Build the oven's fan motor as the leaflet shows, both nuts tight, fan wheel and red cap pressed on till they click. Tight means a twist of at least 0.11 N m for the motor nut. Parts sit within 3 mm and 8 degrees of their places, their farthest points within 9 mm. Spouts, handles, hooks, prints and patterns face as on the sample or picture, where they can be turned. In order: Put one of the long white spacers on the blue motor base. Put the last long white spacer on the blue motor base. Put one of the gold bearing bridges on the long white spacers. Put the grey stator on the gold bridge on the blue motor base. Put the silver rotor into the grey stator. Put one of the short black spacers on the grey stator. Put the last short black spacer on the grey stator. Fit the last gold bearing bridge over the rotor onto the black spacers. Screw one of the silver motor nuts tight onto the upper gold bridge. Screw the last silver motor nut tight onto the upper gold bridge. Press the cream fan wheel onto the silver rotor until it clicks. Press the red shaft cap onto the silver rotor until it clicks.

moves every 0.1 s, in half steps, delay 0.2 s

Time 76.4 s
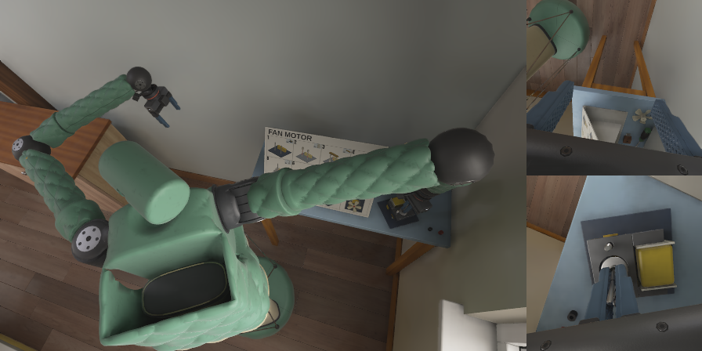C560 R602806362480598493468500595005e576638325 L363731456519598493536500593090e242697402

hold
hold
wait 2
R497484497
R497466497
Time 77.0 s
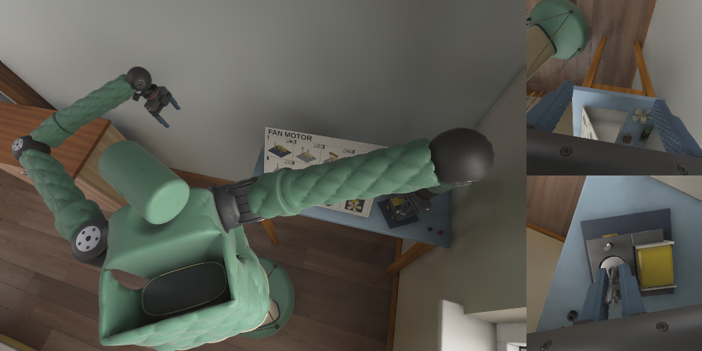C560 R602806362480598493468500595013e576638325 L363731456519598493536500593090e242697402

R499438496
R499418496
R499416496502500499500
R502428496502502496518
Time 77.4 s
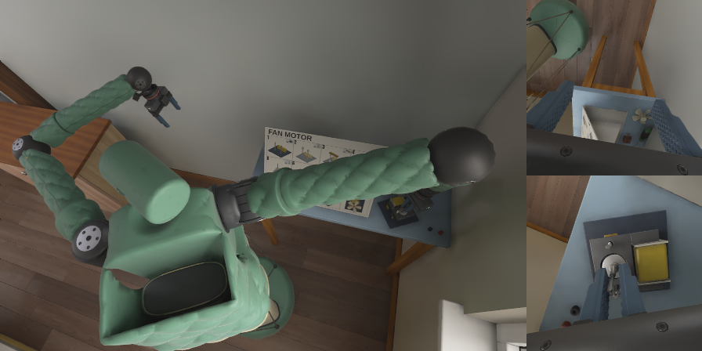C560 R602800362480598493468500595013e573634322 L363731456519598493536500593090e241697402

R514456488502502496500
R530486480502502496500
R548522470502504493500e515522503
R560548462504504489500e527538511
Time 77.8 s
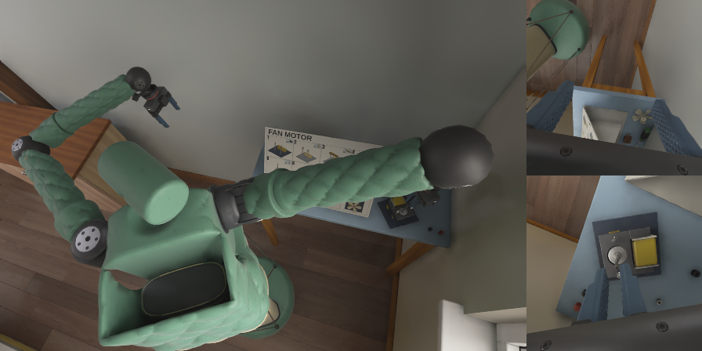C560 R603786361483598494469500595026e566624317 L363731456519598493536500593090e242697402

R568562456505506488500
R568562453504506486500
R567562452504506486500
R560560457502504487500
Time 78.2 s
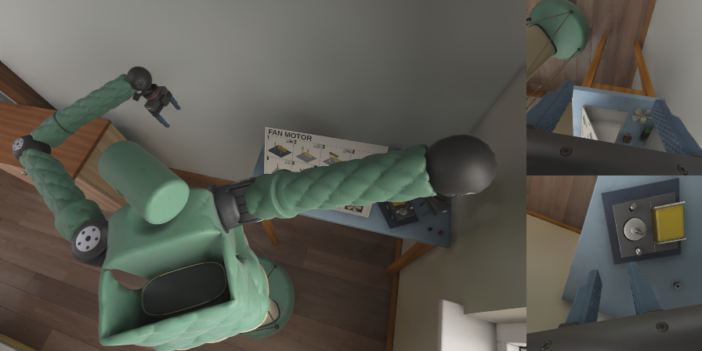C560 R615794355489599497472500596031e570631315 L363731456519598493536500593090e242697402

R541558471502504487500
R523554483502504490500
R509540492500502494500
R502524499
